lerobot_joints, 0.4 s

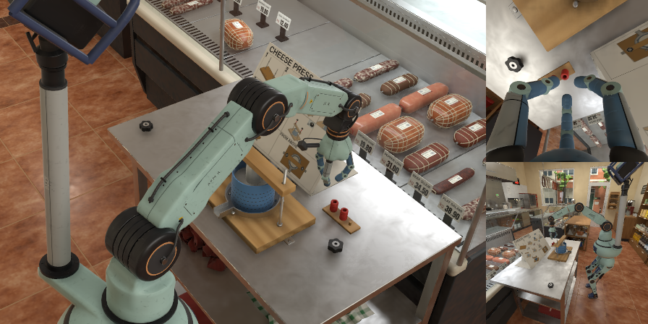R joints 6 46 66 0 61 -21, 613 -69 130, -1 -1 -100, 97 26 -1, 28, tips 0 -22 146, 18 11 145, -20 11 145. Torso joints 282. Base. Camera -681 -740 1388, 61 46 -65, 63 -78 4
{"j1.pos": 6.1, "j2.pos": 46.3, "j3.pos": 66.1, "j4.pos": 0.4, "j5.pos": 60.9, "j6.pos": -21.3, "grip.pos": 20, "thumb_x.pos": 0.0, "thumb_y.pos": -22.0, "thumb_z.pos": 145.5, "index_x.pos": 18.5, "index_y.pos": 10.9, "index_z.pos": 145.4, "middle_x.pos": -19.6, "middle_y.pos": 11.1, "middle_z.pos": 145.4, "t1.pos": 282.5, "forward.pos": 0.0, "left.pos": 0.0, "turn_left.pos": 0.0}

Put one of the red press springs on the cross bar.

{"j1.pos": 7.4, "j2.pos": 51.6, "j3.pos": 62.1, "j4.pos": 0.5, "j5.pos": 59.1, "j6.pos": -22.7, "grip.pos": 24, "thumb_x.pos": 0.0, "thumb_y.pos": -24.9, "thumb_z.pos": 146.4, "index_x.pos": 21.4, "index_y.pos": 12.8, "index_z.pos": 146.0, "middle_x.pos": -21.9, "middle_y.pos": 12.6, "middle_z.pos": 146.2, "t1.pos": 282.5, "forward.pos": 0.0, "left.pos": 0.0, "turn_left.pos": 0.0}
